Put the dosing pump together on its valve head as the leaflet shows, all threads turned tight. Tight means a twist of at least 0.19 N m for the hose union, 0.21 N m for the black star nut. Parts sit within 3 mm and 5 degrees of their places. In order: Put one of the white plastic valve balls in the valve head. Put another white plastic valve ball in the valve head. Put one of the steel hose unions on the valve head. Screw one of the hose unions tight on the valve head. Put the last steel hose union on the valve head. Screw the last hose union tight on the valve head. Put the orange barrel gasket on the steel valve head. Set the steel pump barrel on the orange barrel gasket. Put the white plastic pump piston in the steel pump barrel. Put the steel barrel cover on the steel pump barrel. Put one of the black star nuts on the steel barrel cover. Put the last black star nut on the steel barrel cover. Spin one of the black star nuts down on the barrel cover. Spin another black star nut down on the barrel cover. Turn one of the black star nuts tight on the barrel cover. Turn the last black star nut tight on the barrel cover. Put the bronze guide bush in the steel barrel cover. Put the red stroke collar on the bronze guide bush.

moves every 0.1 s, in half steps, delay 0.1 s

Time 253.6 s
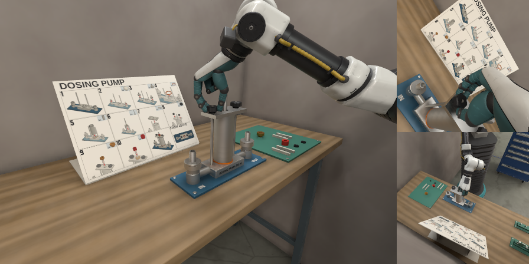C519 R503527379510598516416499554019t509528624i524561625m506562625r490543556l478541551e587514336

R499494499501550499500
R500494497501532499500
hold
R500494497501504499500t516528490
hold
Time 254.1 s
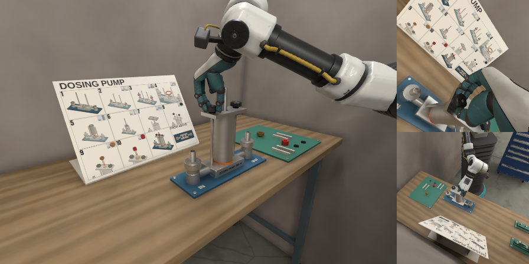C519 R503527379514598513433499574019t510527624i524561625m506562625r490543556l478541551e582511332

Rt517528489
hold
Rt509515497i498493498m500494498
Rt499500500i500499500m500500501
Rt499498500i500502500m500502500
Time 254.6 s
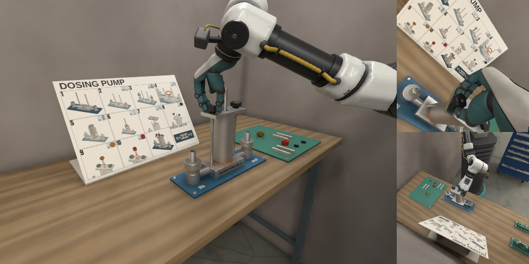C519 R503527379514598514433499574020t510527624i524561625m506562625r490543556l478541551e582511332

R500496494t500497500i500504500m500504500
R501496496t503493499i500510500m500510499r500499502l500499501
Rt505494500i500510500m500511499r500496504l501498505
Rt505497500i499507500m501507500r500499505
Rt503500500m501502500r500499503
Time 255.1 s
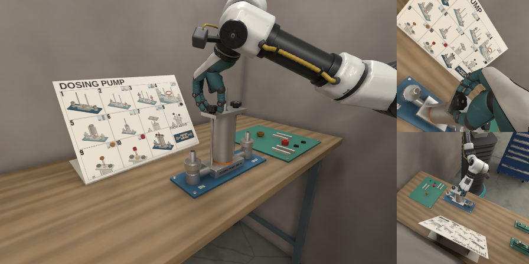C519 R502526378515598514434499575038t513519624i524572625m506573625r490541559l478540554e582510332

Rt501502500r500501504l500500502
Rm500499500l500500502
Rr500501503
Rr500500502l500500502
hold
R503496497500496500500r500499501l500500502
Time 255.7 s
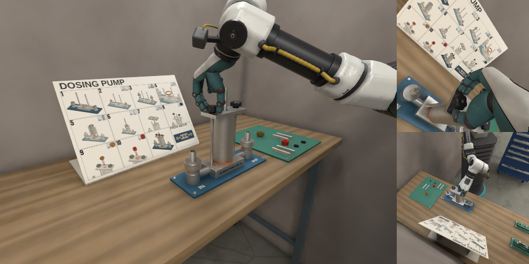C519 R502526379515598514434499575037t515521624i523573625m506573625r490541564l478539558e582510332

R503496497500478500500r500499501l501500501
R503496497500456500500
R504498496500432500500
R506496497500416500500
R506496497500408500500t501500500
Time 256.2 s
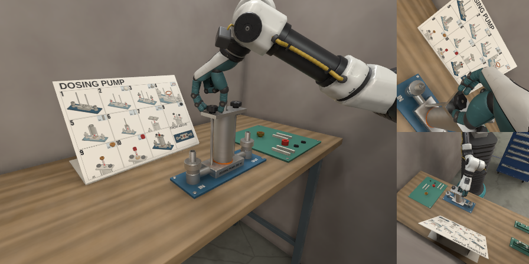C519 R503527378510598518412500548037t514521624i523573625m506573625r490540566l479539559e586513335

R506496497500406500500
R504496496499406501500
R506496497499412501500
R504494499499442501500
hold
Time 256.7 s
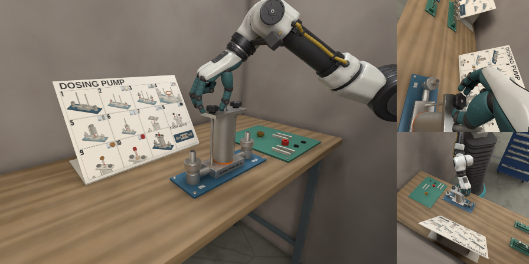C519 R503527378494598520404500473037t515521624i523573625m506573625r490540566l479539559e595514353

hold
R501496496500500500500
hold
hold
Rt500511500i500489500m500489500
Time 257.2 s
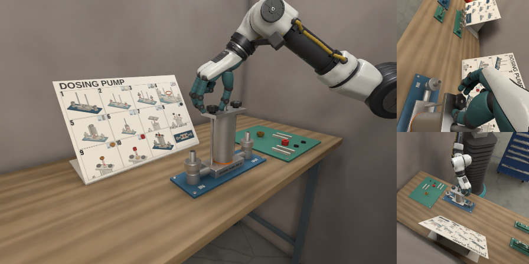C519 R503526378493598519405500468037t515521624i523573625m506573625r490540566l479539559e595513356

hold
Rt500508500i500489500m500488500
Rt500506498i500501499m500501499
Rt502518494i499496497m499496496r500500498l500500498
Rt503530488i498490495m499491494r500500497
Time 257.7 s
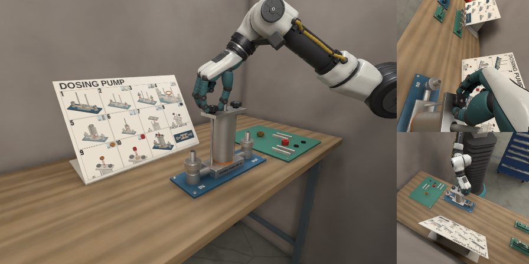C519 R503526378493598519405500469024t515525625i524565625m506564625r490540566l479539559e595513356

Rt504531488i498488496m499489495l501500497
R499496496500502500500t504531488i498485496m500487495r500500497
R497494494500504500500r500500497l501501498
R497494494500508500500l500500498
R499496496500514500500r500500497l500500498
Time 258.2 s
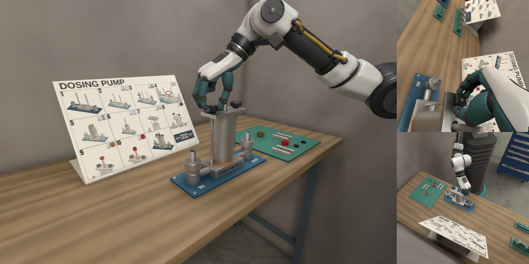C519 R503527379494598519405500470021t514528624i524564625m506563624r490540561l479540555e595513356

R499496496501522501500t505532487l500500498
R499496496501532501500
R497496497500542500500t507532487r500501498l500501498
R497496497500548500500
R497494497500550500500t511532487i498488496
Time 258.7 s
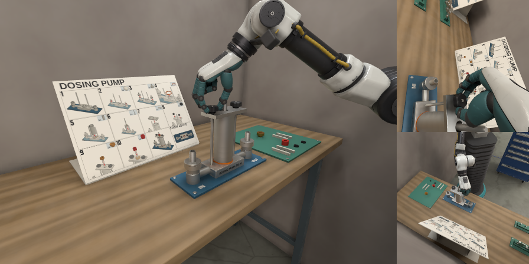C519 R503527378499598520400500494020t509528624i524562624m507563624r491541558l479540552e594515350

R496494499501552501500t514533487r499501499l500501499
R497494500501552501500
R497494500503552500500t519533487r499501499l500501499
R499494501501552499500
R499494504501552499500t516533486m498485493r500502499
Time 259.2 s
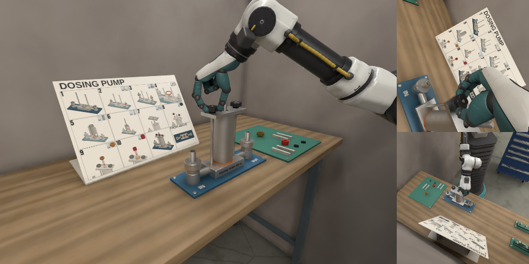C519 R503527377506598518406500535019t511528624i525559624m507565625r490542556l478542551e590515340

R500494506503552500500
R500494506503554500500
R501494507503554500500t515532486i497494497m499483493
R503494508503544500500
R504494507t517532486
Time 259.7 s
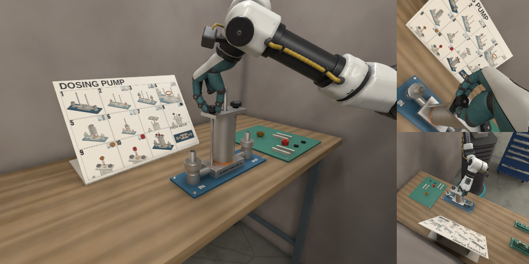C519 R502527377513598514428500570019t510529623i524558623m506566624r490543556l478542551e583512333

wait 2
Rt513525492i498496499m499486495
Rt505509498i499498499m500495498
Rt500499500i500501500m500501500
Rt500497500i500503500m500503500
Rt501495499i500506500m500505500
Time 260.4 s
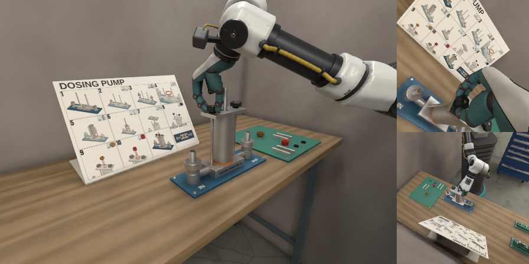C519 R502527377514598513432500574022t509527624i524558623m507568625r490543556l478542551e582511332

Rt504492500i501513502m499508500r500498504l500498504
Rt505494500i500515502m499505500r500499503l500499503
R503496500500502500500t504498501i499510502m499500501r500498507l501498506
Ri499503501r500499504l501500503
R500496494r500500504l500500503
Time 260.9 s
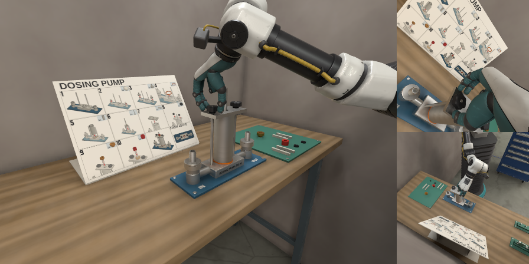C519 R503527379515598514434499575040t514519624i524574625m506575625r490542560l478540554e582511332

Ri500498500r500500502l500500502
Rr500500502
hold
Rr500500502l501500501
Rr500499501
R503492497t501497500i500503500m500504500r500499501
R503476497i500504500
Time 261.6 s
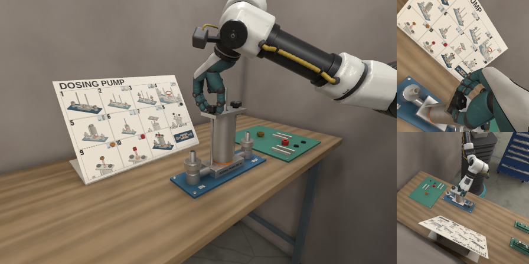C519 R503527378515598514434499575037t514520624i524573625m506573625r490541566l479540559e582510332

R501454499
R506432506499500501500t500499500i500501500
R511420517497500500500l500499501
R519424535496502499500
R526438554493502499500
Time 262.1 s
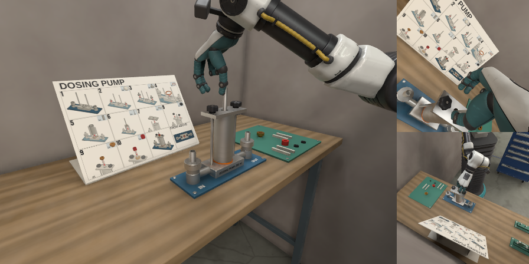C519 R503515380514598513434500575044t515517624i524576625m506576626r490540566l479539559e578507334

R536464572490504499500
R543486585489506500500
R548516593490506501500
R554536596490506504500
R560554593492506506500
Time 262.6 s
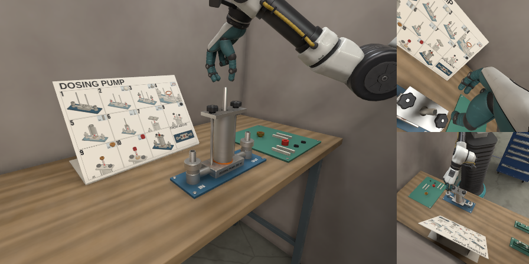C519 R513510401515599503437507577044t515517624i524576625m506576626r490540566l479539560e582504353

R561560589494506506500
R563564582496504507500
R567566580497504508500
R571566576499502507500
R572566575499500507500
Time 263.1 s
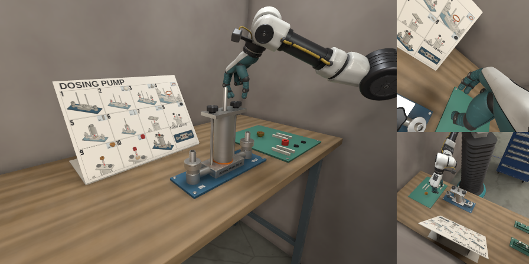C519 R529527423509600498440507580044t515517624i524576625m506576626r490540566l479539560e606506375

R575566575501500507500
R577564573501500507500
R579564570501498507500
R578564569503496508500
R577562565503496508500
